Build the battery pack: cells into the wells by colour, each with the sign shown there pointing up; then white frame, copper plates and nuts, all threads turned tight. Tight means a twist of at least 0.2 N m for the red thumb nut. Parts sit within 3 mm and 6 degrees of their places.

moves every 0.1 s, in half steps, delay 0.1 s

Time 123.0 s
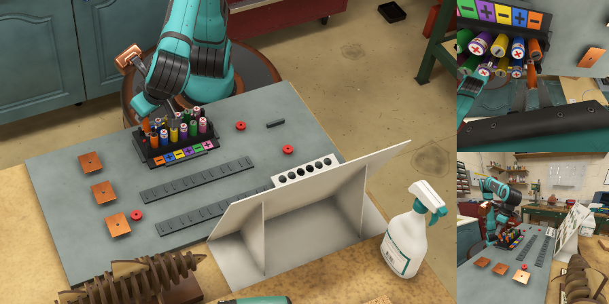C550 R460828556474594524431500427018

R506498493461484458500
R507498489479470475500
R507500487492452490500
R509504488499442498500
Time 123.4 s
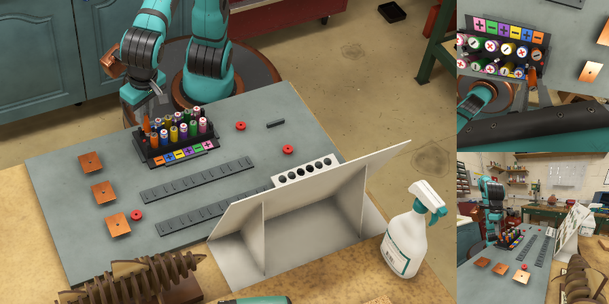C550 R461829555499600501436500423018

R511508490498436500500
R512510495498438500500
R511514496498454500500
R508514500498472500500
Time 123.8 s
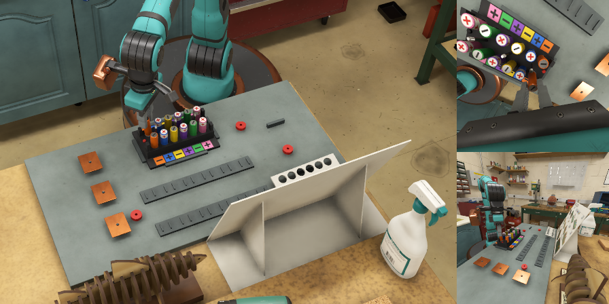C550 R462830553500600500465500406018

R506512501
R503508503
R501504502500498498508
hold
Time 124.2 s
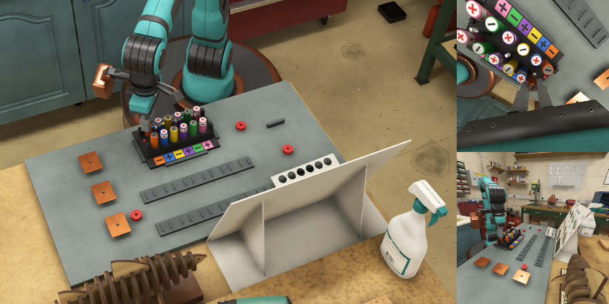C550 R463833553500600499477499403018

hold
hold
hold
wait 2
R501496502500500502510
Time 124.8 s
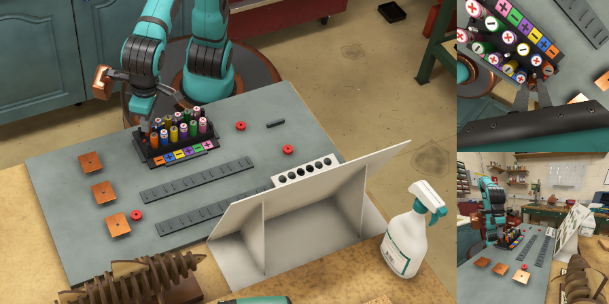C550 R463833553501600500478500403018

R501496502500500502504
R501490502
R501476502
R501458502
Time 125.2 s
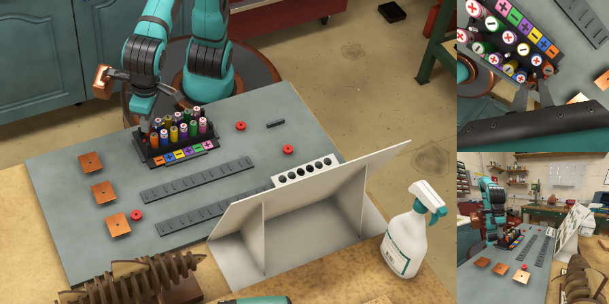C550 R463833553500600500478500403022

R501440502
R515442497500498500500
R537458490502492500500
R569478479502484500540
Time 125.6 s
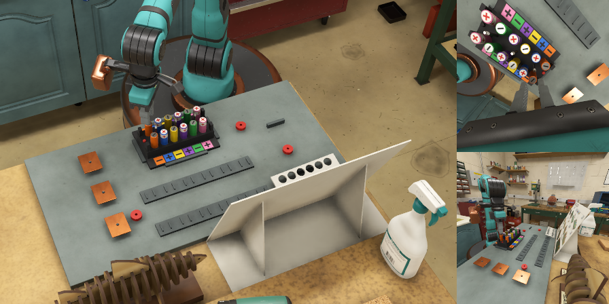C550 R464824552500600500478500402022

R598490470502478499540
R616492464502474499540
R626490462502470499540
R629492461504470499525
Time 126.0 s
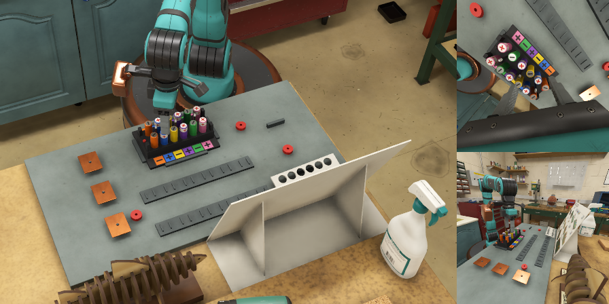C550 R479823547500600501490501401073

R631492459504470499500
R629494459504470499500
R629494459502470499500
R629498461502470499500
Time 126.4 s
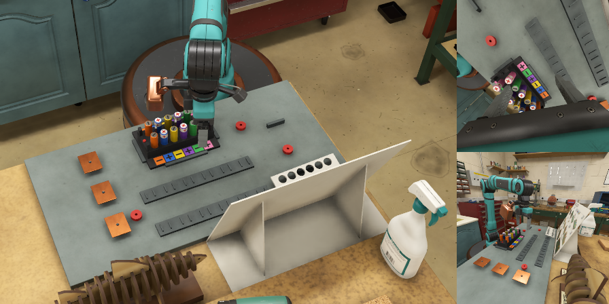C550 R500822541499600504507504400088

R629504459502472499500
R629512459502474500500
R627520458502474500500
R627524460502474500500
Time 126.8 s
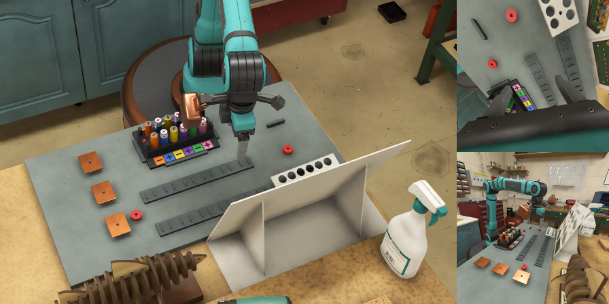C550 R520823534498600505522505403088

R625528460502476499500
R625528460502476499500
R622528461502478499500
R611526465502478500500
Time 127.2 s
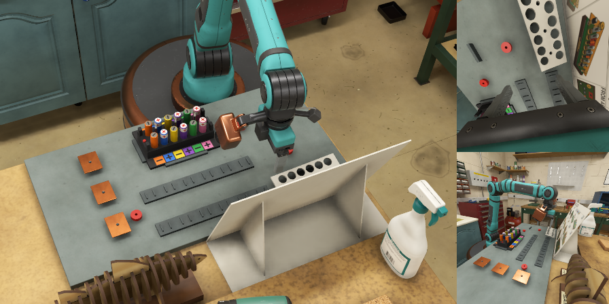C550 R540827527497600506536507407088

R591520472502482500500
R564514480500488500500
hold
hold
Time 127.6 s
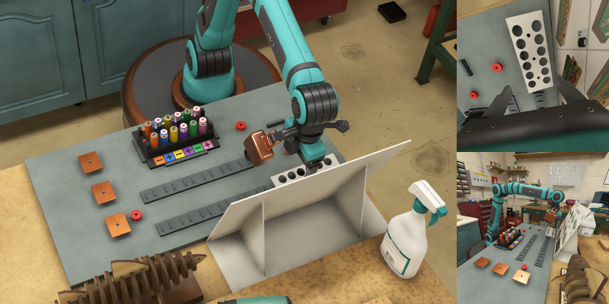C550 R555831522496600507545508411088

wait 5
R498498501
hold
hold
R498516500
